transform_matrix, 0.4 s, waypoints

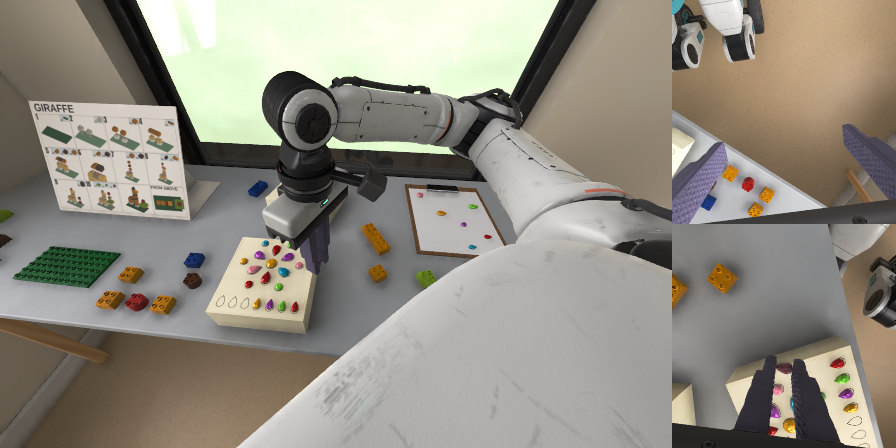R 343 -165 126, 0 -1 -100, -35 94 -1, 18. L 344 289 298, 0 0 -100, 0 100 0, 128. Base. Head -37 46. Camera 134 -49 467, 55 -42 -72, -61 -80 0
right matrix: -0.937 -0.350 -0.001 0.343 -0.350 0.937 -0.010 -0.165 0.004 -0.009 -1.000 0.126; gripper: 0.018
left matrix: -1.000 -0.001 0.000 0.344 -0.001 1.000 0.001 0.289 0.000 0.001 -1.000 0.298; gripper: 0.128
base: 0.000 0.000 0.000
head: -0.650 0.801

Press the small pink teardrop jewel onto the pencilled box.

right matrix: -0.766 -0.643 0.001 0.374 -0.643 0.766 0.006 -0.058 -0.005 0.003 -1.000 0.117; gripper: 0.000
left matrix: -1.000 0.000 0.000 0.344 0.000 1.000 -0.001 0.290 0.000 -0.001 -1.000 0.298
head: -0.649 0.801
